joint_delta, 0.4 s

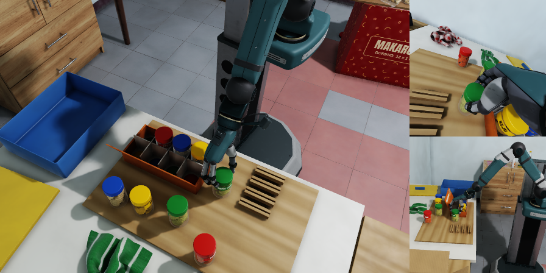R joints 80 33 111 -7 27, 192 -580 871, 30 -10 -95, -20 -98 4, 47, tips 16 16 124, 21 78 125, 4 78 125. Torso joints 578. Base. Camera 429 -975 1632, -37 49 -79, 79 61 0

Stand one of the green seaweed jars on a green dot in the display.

R512422496582499485t501520496i499486498m500493499
